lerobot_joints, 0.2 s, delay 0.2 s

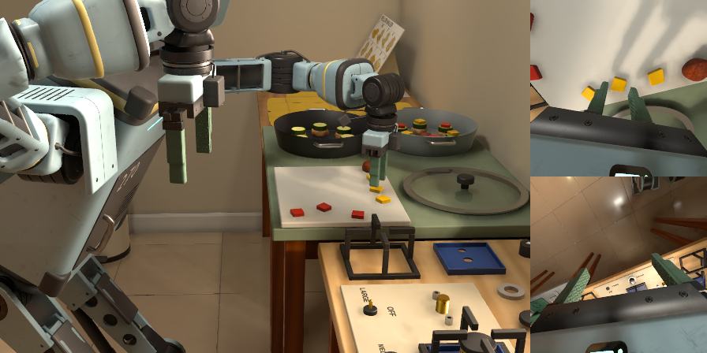R joints 28 118 33 116 -50 102 -140, 339 -366 311, 0 0 -100, 0 100 0, 110. L joints 113 45 -83 86 86 -93 24, 578 288 47, 0 0 -100, 28 96 0, 36. Torso joints 382. Base. Camera 606 -1213 629, -18 91 -36, 98 19 0
{"right_j1.pos": 28.1, "right_j2.pos": 118.4, "right_j3.pos": 33.1, "right_j4.pos": 116.4, "right_j5.pos": -49.5, "right_j6.pos": 102.1, "right_j7.pos": -140.4, "right_grip.pos": 100, "left_j1.pos": 113.1, "left_j2.pos": 44.7, "left_j3.pos": -82.7, "left_j4.pos": 85.7, "left_j5.pos": 85.7, "left_j6.pos": -92.9, "left_j7.pos": 24.1, "left_grip.pos": 33, "t1.pos": 382.1, "forward.pos": 0.0, "left.pos": 0.0, "turn_left.pos": 0.0}

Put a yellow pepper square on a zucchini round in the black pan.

{"right_j1.pos": 28.1, "right_j2.pos": 118.4, "right_j3.pos": 33.1, "right_j4.pos": 116.4, "right_j5.pos": -49.5, "right_j6.pos": 102.1, "right_j7.pos": -140.4, "right_grip.pos": 100, "left_j1.pos": 111.2, "left_j2.pos": 44.7, "left_j3.pos": -83.1, "left_j4.pos": 85.6, "left_j5.pos": 84.5, "left_j6.pos": -91.2, "left_j7.pos": 22.2, "left_grip.pos": 28, "t1.pos": 382.0, "forward.pos": -0.3, "left.pos": 0.0, "turn_left.pos": 0.0}
